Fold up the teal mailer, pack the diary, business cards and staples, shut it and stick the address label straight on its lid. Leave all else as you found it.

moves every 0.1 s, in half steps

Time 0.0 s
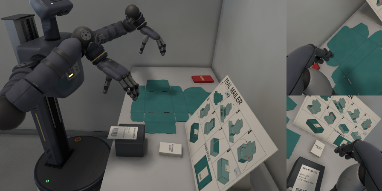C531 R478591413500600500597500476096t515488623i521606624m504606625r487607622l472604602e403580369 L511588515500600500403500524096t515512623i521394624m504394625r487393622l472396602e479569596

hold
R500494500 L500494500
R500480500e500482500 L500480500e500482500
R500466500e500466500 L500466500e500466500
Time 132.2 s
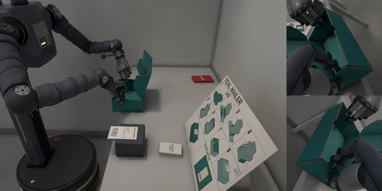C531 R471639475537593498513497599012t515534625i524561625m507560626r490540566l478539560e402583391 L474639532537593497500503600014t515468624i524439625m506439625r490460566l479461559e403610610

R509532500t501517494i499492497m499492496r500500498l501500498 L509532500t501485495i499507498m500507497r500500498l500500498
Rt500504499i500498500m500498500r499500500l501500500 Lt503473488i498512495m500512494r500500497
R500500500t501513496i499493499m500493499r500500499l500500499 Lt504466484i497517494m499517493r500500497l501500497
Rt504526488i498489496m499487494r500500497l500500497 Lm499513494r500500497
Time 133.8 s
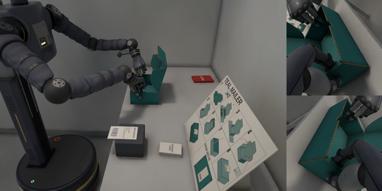C531 R495642494537593497512498599006t515536624i523557625m506558625r490542557l478542551e421588414 L498642552537593498499503600005t515462623i523443624m506442624r490457556l478458551e412604610

Rr499501499 L511500508i499507498m500508497
Rr500501499 Lt502484494
R500500500502500499500 Lt502485495i499506498m500507498
Rm500496498r500501500 Lt501487495i499505498m499506498
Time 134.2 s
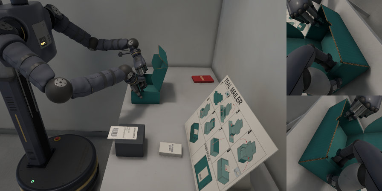C531 R496642495537593498512497599006t515536624i523557625m506558625r490543556l478542551e422589416 L498641552537593498499503600005t515463623i523444625m506443624r490457555l478458551e413604610

Lt501488496i499504498m499505498
Lt501491497i500502499m500503498e497508495
Re504494498 Lt501492498m500503499e494524478
Le491536460
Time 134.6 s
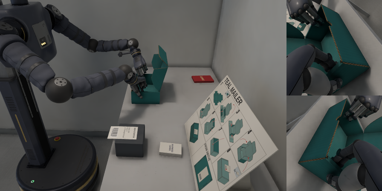C531 R496642495537593498512497599006t515536624i523557625m506558624r490543556l478542551e423588415 L498641552537593498500503600006t515464624i524443624m506442624r490457555l478458551e412606608

Lt501490497e489540450
Le491538444
Lt501492497e493536441
Li499502500e494532438
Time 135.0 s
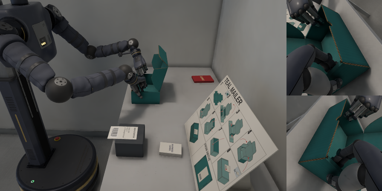C531 R496642495537593498512497599006t515536624i523557625m506558624r490543556l478542551e423588415 L498641552537593497500503600006t515464624i524443624m506442625r490457555l478458551e410614596

Lt501493498i499501500e496528437
Lt501492497i499502499e498520445
Lt501491497i500502499
hold
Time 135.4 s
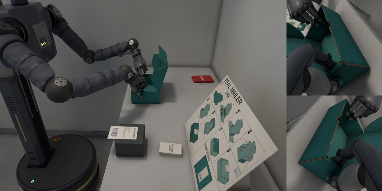C531 R496642495537593498512497599006t515536624i523557625m506558624r490543556l478542551e423588415 L498641552537593498500503600006t515464623i523443624m506442624r490457555l478458551e410618586

Lt502489497m500504498
Lt502488496i499503499
Lm500505498
Rt501504499m500498499 Lt501494498i500502499m500502499
Rt500499500i500499500m500499500 Lt500501500i501500500m499500500
Rt500498500i500502500m500502500 Lt500502500i500498500m500498500
Rt500498500i500503500m500503500 Lt500503500i500497500m500497500
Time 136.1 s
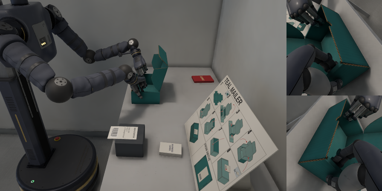C531 R496642495537593498512497599009t515534624i523558625m507559625r490543556l478542551e423588415 L498641552537593498500503600009t515466624i523442624m506441624r490457555l478458551e410618586

Rt500497500i500505500m500505500 Lt500503500i500496500m500496500
Rt500492500i500509500m500508500r500499502l500499501 Lt500508500i500491500m500491500r500501502l500501501
Rt500487500i500513500m500513500r500500504l501497503 Lt500513501i500486501m500487501r500504504l501503503
Ri500511501m500511501r500499505l500499504 Lm500489501r500501505l501502505
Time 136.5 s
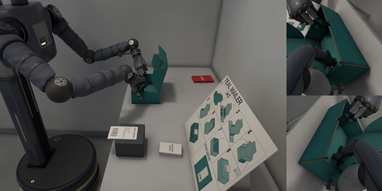C531 R496642495537593498512497599031t515524624i523569625m507570625r490543559l478540553e423588415 L498642552537593498499503600031t515476624i523430625m506430625r490459558l478461553e410618586

Rr500499503l500499503 Lr500501503
Rr500497504l500501504 Lt500503500i500497500r499499505l500500502
Ri501501500 Ll500500502
Rr500499504
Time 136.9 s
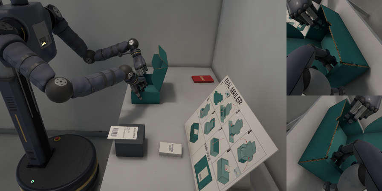C531 R496642495537593498512497599039t515520624i524574625m507574626r490540564l478540557e423588415 L498642552537593498499503600039t515480624i523426625m506426625r490459564l478461557e410618586

Ri500501500r500500502l500500502 Lm500499500r500500502l501500502
Rr500500502
R494478501r500500501 L494480501l500500502
R485442501500498500500l501499500 L483446502500498500500r500501501
R480414490504504498500l501499501 L463426502499492503500l500500501
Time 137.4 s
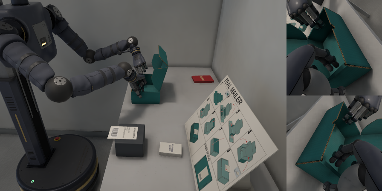C531 R494636495537593498512497599039t515520624i523574626m507574626r490540566l478540559e423586414 L497636552537593498499503600040t515481624i523426625m506425625r490459565l478461559e410618587

R481404469513518498500 L441428502496482511500e481510502
R486404449522532496500 L419444508495468518500e463522498
R492406433530542494500 L403462516492456524500e444530499
R494408425534548492500 L399476534492448529500e435526514
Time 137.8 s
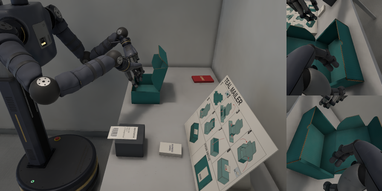C531 R491615485540591504532482593039t515520624i523574626m507574626r490540566l479539560e415581400 L480624554526596501476505597040t515481624i523426625m506425625r490460566l478461559e401622588

R496408424536550491500 L407484556491446531500e432508557
R496410424537550493500 L419492575490448529500e429490597
R497410426535550494500 L426496585492450529500e428482595
R497410426534550492500 L444496567494462523500e445482565
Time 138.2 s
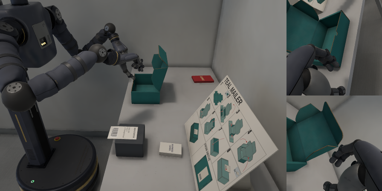C531 R491597471548587511558460571039t515520624i523574626m507574626r490540566l479539560e401579388 L463622567507600501444503583040t515481624i523426625m506425625r490460566l478461559e386622604

R496410424534550492500 L475498530497482512500e475490530
R495410422537550493500 L496500506
R498410423537550493500
R499430443527540496500 L502500499500500500500
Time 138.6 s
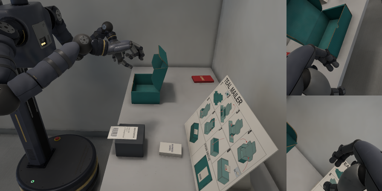C531 R490577454557581514575442531039t515520624i523574626m507574626r490540566l479539560e392578383 L457621573499600499433500575040t515481624i523426625m506425625r490460566l478461559e383620607

R498466474513520498500
hold
hold
L500500500
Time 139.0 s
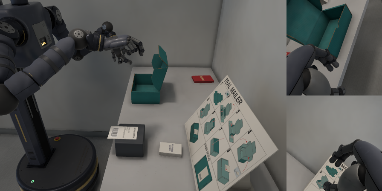C531 R491570448560579513577439516039t515520624i523574626m507574626r490540566l479539560e392578383 L457621573500600499433500574040t515481624i523426625m506425625r490460566l478461559e383620607

hold
B500500499
B500500489
B500500472
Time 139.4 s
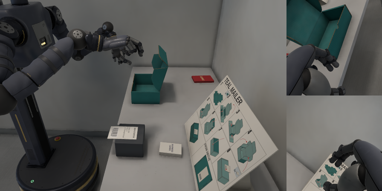C531 R489570446560579511578439514039t515520624i523574626m507574626r490540566l479539560e391578383 L458621571500600499435500576040t515481624i523426625m506425625r490460566l478461559e383620607

R498500496 L501500497 B500500459
B500500457
B500500468
B501500487
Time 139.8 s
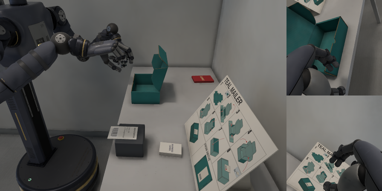C531 R481570429561579505579439506039t515520624i523574626m507574626r490540566l479539560e375578378 L464621557499600500444500583040t515481624i523426625m506425625r490460566l478461559e394620602

R503500505 L500500504 B508500502
B520500508
B534500510
R510506497 B545500511
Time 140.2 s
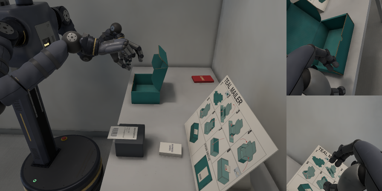C531 R493570432561579507578438508039t515520624i523574626m507574626r490540566l479539560e386578378 L472621560500600499441501581040t515481624i523426625m506425625r490460566l478461559e400620601

B553501514
B559501517
B562501518
B562501518
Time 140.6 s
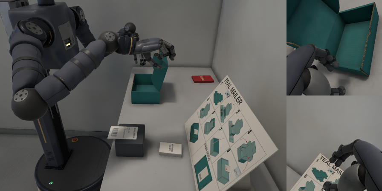C531 R523570437561579510578439512039t515520624i523574626m507574626r490540566l479539560e417578376 L496621562500600499437500578040t515481624i523426625m506425625r490460566l478461559e421620600

B559501518
B552500515
B543500512
B532500511
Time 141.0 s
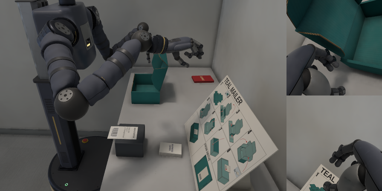C531 R548570441560579513578439515039t515520624i523574626m507574626r490540566l479539560e446578376 L515621565499600499434500575040t515481624i523426625m506425625r490460566l478461559e439620600

B519500508
hold
hold
B500500500
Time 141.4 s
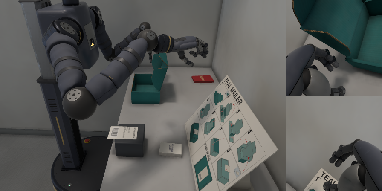C531 R551570442560579513577439516039t515520624i523574626m507574626r490540566l479539560e453578376 L518621566499600499433500575040t515481624i523426625m506425625r490460566l478461559e443620600

R500504500 L500504500
R504522500e500518500 L504520500e500518500
R503536501e502536499 L502536499e503536501
R498544501e500546500 L497544499e500546500
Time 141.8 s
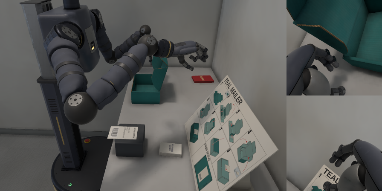C531 R551575442560579513577439516039t515520624i523574626m507574626r490540566l479539560e453582376 L518626566499600499433500574040t515481624i523426625m506425625r490460566l478461559e443624600

R498550501e498546501 L498550501e495544498
R500550500e496544500 L501550502e495542498
R500542500e498542501 L500544500e498540501
R500540500e500540500 L500540500e500540500
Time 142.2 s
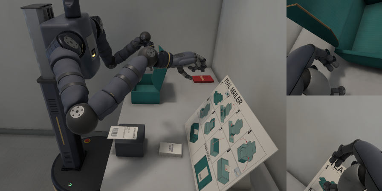C531 R551586442560579513577439516039t515520624i523574626m507574626r490540566l479539560e452592376 L518637566499600499433500575040t515481624i523426625m506425625r490460566l478461559e442634600

R500540500e500540500 L500538500e502540499
R500538500e500540500 L500538500e502540499
R500536500e502538499 L500536500e503540501
R500528500e504536500 L500530500e508538503
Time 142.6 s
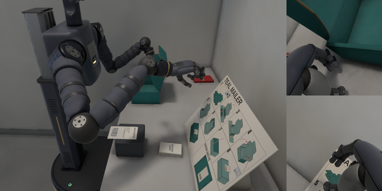C531 R551594442560579513577439516039t515520624i523574626m507574626r490540566l479539560e452600376 L518645566500600499433500574040t515481624i523426625m506425625r490460566l478461559e442643600

R500516500e504524500 L500514500e508524503
hold
hold
hold
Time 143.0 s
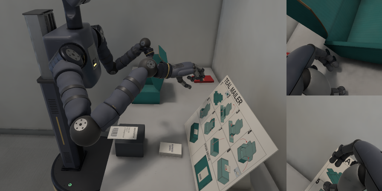C531 R551595442560579513577439516039t515520624i523574626m507574626r490540566l479539560e453603376 L518646566500600499433500574040t515481624i523426625m506425625r490460566l478461559e444646600

hold
R487520478489480510500t500498501i500502500m500502500 L549490500505512491500t500502500i500498500m500499500
R471536454480458519500t500490501i500510500m500510500 L597476502508524480500t500510500i500490500m500490500
R467540442481452520500t500482500i500518500m500518500 L612468501509528478500t500518500i500482500m500482500e590468498
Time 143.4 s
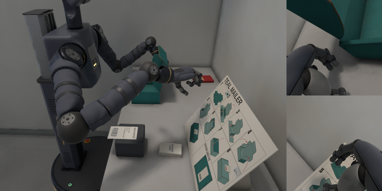C531 R547601436550585516577448537051t514514625i523580626m507580626r490540566l479539560e446596371 L531643566508600503442503582051t515486625i523419625m506420625r490460566l478461559e452642601

R470538443483454520500t501480500i500519500m500519500 L607470501509526478500t500524500i500476500m500476500e584468490
R469538446480454519500 L610470502508526476500t501522499i500482500m500478500e579464488
R467540445479450521500 L619470502509530473500t500514498e582454487
R465546442477446522500 L628466502508532471500i500494498e588446479
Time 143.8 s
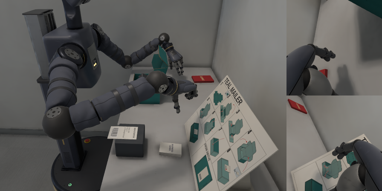C531 R540609425533593517567465565084t515497625i523596626m507596626r490540566l479539560e439589368 L553637567524597506459505591096t515510624i524398625m506396626r490460566l478461559e471634599

R465548442476444523500 L632466502510532471500i500496499
R461548443476442525500 L632466502510532471500t500501500
R462546445476444525500 L631466503511532472500
R464552449477448522500 L624474504511530472500
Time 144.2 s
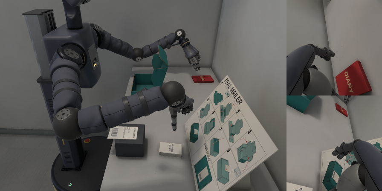C531 R531621411509599508534490594084t515497625i523596626m507596626r490540566l479539560e445591370 L586629568546589504486503599096t515512623i524394624m506394626r490460566l478461559e490618593

R471570459480458519500 L603504501508526476500
R479576470485470514500 L576530501506518481500
R489548486493484508500 L541526502504510489500
R496516497 L513510500
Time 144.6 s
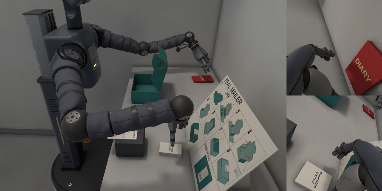C531 R527633405500600501516499599084t515497625i523596626m507596626r490540566l479539560e449594372 L600632568555583501498500600096t515512623i524394624m506394626r490460566l478461559e500605586

hold
hold
hold
hold
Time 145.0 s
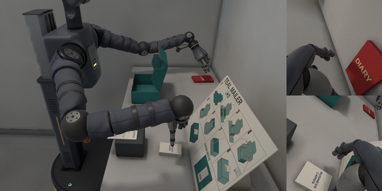C531 R527633405500600500516500599084t515497625i523596626m507596626r490540566l479539560e450595372 L600632568556583501498500600096t515512623i524394624m506394626r490460566l478461559e500605585

R502500499
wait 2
L499504498t500499501i500502501m500501500
L495528494
L489554487500502500500
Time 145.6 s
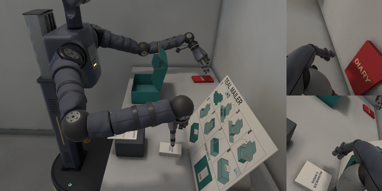C531 R527633405500600500516500599084t515497625i523596626m507596626r490540566l479539560e450595372 L600633568556583501497500600096t515511623i524395624m506395626r490460566l478461559e499607585

L492568488
L497566495
L499554498
L500538500
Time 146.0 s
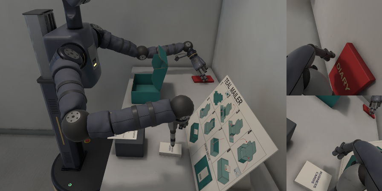C531 R527633405500600500516500599084t515497625i523596626m507596626r490540566l479539560e450595372 L599649566556583501498500600096t515511623i523397625m506395626r490460566l478461559e497612584

L498520501
hold
L500500500
Li501498500
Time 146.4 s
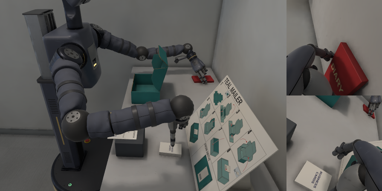C531 R527633405500600500516500599084t515497625i523596626m507596626r490540566l479539560e450595372 L599651566556583501498500600096t515511623i523397625m506395626r490460566l478461559e497613583

hold
Lt500491501i500503500m500503499
Li500507501m500504500
Lt500491501i500508501m500505500
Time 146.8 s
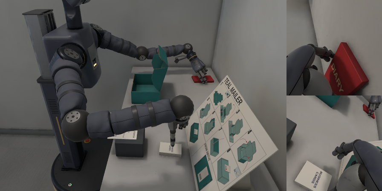C531 R527633405500600500516500599084t515497625i523596626m507596626r490540566l479539560e450595372 L599651566556583501498500600094t515506624i524397625m506397625r490460566l478461559e497613583

Lt500493500i500507500m500506500
Lt500499500i500506500
Li501503500m500505500
Li501501501m500505500
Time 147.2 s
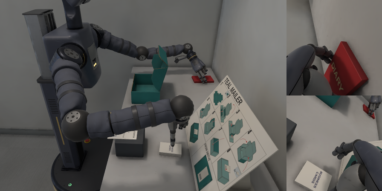C531 R527633405500600500516500599084t515497625i523596626m507596626r490540566l479539560e450595372 L599651566556583501498500600083t515502624i523403625m506403625r490460566l478461559e497613583

Lm500505500
Lt500494501i501504501m500501500
Lt500486501i500508500m500503500r500500498l501500498
Lt500479501i500511501m500506500r500500497
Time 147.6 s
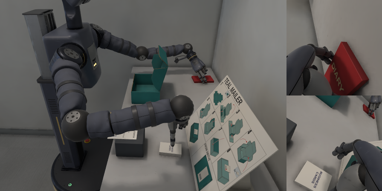C531 R527633405500600500516500599084t515497625i523596626m507596626r490540566l479539560e450595372 L599651566556583500498500600082t516501624i523404625m506405625r490460566l478461559e497613583

Lt500480500i500511501m500509500l501499497
Li500512501r500500497
Lr500500497l501500498
Ll500500498
Lr500500497l500500498
hold
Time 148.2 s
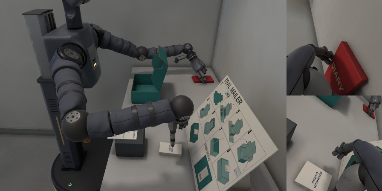C531 R527633405500600500516500599084t515497625i523596626m507596626r490540566l479539560e450595372 L599651566556583500498501600079t515499624i523404625m506405625r490460560l479460555e497613583

L500496500r500499497l500499498
L500468500
L500434500
L497402499m501505500r500499498l500499498
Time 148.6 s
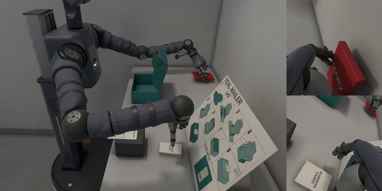C531 R527633405500600500516500599084t515497625i523596626m507596626r490540566l479539560e450595372 L599642566556583501498500600077t515499624i525404625m506408625r490459558l478459552e497612584

L489390496496500502500
L467392487487498504500
L442402477479494508500t502481500i498513501r500498499
L422416471472492511500
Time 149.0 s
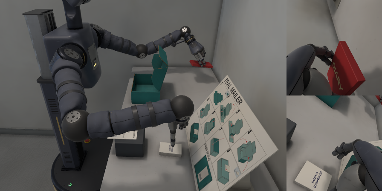C531 R527633405500600500516500599084t515497625i523596626m507596626r490540566l479539560e450595372 L589619562552585493495511599077t515499624i525404625m506408625r490457556l478458551e496611588

L412424465467492514500
L407428465465492515500
L406428463465492515500
L406430463465492515500
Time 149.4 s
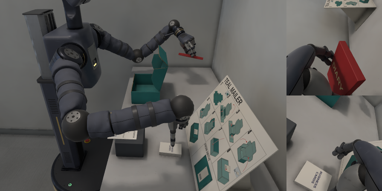C531 R527633405500600500516500599084t515497625i523596626m507596626r490540566l479539560e450595372 L572605554546586477488532594077t515499624i525404625m506408625r490457556l478458551e490620591

L406430463465492515500
L406428463465492515500e480534483
L406428463463492516500
L406430461463492516500
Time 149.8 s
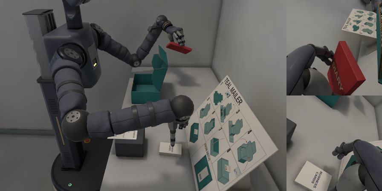C531 R527633405500600500516500599084t515497625i523596626m507596626r490540566l479539560e450595372 L551590546539582458478553582077t515499624i525404625m506408625r490457556l478458551e485627588

L406430461465492515500
L406430463464492513500
R500498500 L412434465466494512500e499516471
L445460478479498508500t502481500i497513501e502508477
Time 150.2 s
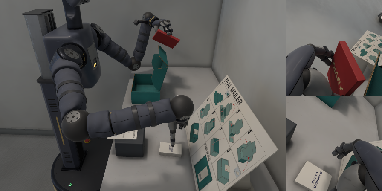C531 R527633405500600500516500599084t515497625i523596626m507596626r490540566l479539560e450595372 L531575537535572440467569564077t515499624i525404625m506408625r490457556l478458551e484631583

L483486493493500504500
hold
hold
hold
hold
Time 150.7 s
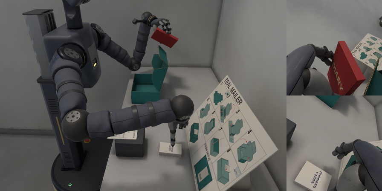C531 R527633405500600500516500599084t515497625i523596626m507596626r490540566l479539560e450595372 L529573536534571438466571562077t516499624i524404625m506409625r490457556l478458551e484631582

hold
R497500499
hold
hold
hold
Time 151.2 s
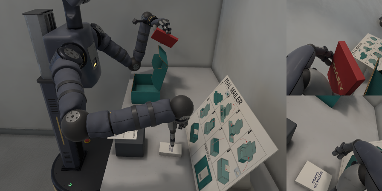C531 R527633405500600500516500599084t515497625i523596626m507596626r490540566l479539560e450594372 L529573536534571438466571562077t516499624i524404625m506409625r490457556l478458551e484631582

R497528499t500504500i500496500m500496500
R494558496
R493570495i500496500m500496500
R495564494499502498500t499500500i500501500m500500499
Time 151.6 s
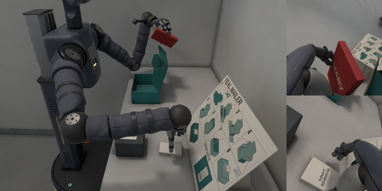C531 R526643404499600500516500599077t516500625i523592626m507592626r490540566l479539560e448597372 L529573536534571438466571562077t516499624i524404625m506409625r490457556l478458551e484631582

R496552497t500508500i500497500m500496499r500501499l500500499
R497538499t500502500i500499500m500499500r500501500l501500500
R500520500t500507500i500496500m500495500r500500499l500500499
R500506500t500497500i500501500m500501501r500500501l500500501
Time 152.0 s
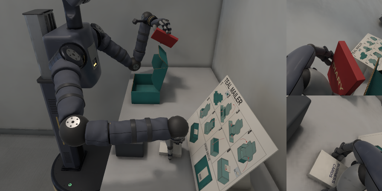C531 R525651404500600500517500599070t515505625i523591626m507590625r490540565l479539559e447600373 L529573536534571438466571562077t516499624i524404625m506409625r490457556l478458551e484631582

Ri500501500m500502500
hold
Rt500502500i500497500m500495500
Rm500495500
